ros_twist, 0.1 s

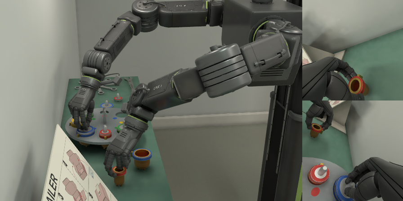R 596 62 866, 0 0 -100, 57 82 1, 5, tips 12 29 104, 21 46 105, 6 49 105, -8 36 47, -18 35 43. L 505 261 831, 0 1 -100, -76 -65 0, 34, tips 13 -16 104, 20 -62 105, 5 -63 105, -8 -33 56, -18 -32 50. Base. Camera 539 1175 1419, -12 -91 -39, -99 13 1

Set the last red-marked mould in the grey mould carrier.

right_twist: {linear: {x: 0.002, y: 0.002, z: 0.049}, angular: {x: 0.00, y: 0.00, z: 0.00}}
right_gripper: {position: 0.008}
right_thumb: {thumb_x: 0.002, thumb_y: -0.017, thumb_z: -0.001}
right_index: {index_x: 0.003, index_y: 0.021, index_z: -0.001}
right_middle: {middle_x: -0.004, middle_y: 0.011, middle_z: 0.000}
right_ring: {ring_x: 0.000, ring_y: 0.000, ring_z: 0.000}
right_little: {little_x: 0.000, little_y: 0.000, little_z: 0.000}
left_twist: {linear: {x: 0.000, y: 0.000, z: 0.000}, angular: {x: 0.00, y: 0.00, z: 0.00}}
left_gripper: {position: 0.018}
left_thumb: {thumb_x: 0.000, thumb_y: 0.017, thumb_z: 0.001}
left_index: {index_x: 0.000, index_y: -0.021, index_z: 0.000}
left_middle: {middle_x: 0.000, middle_y: -0.031, middle_z: 0.000}
left_ring: {ring_x: 0.000, ring_y: 0.000, ring_z: 0.000}
left_little: {little_x: 0.000, little_y: 0.000, little_z: 0.000}
cmd_vel: {linear: {x: 0.000, y: 0.000}, angular: {z: 0.00}}
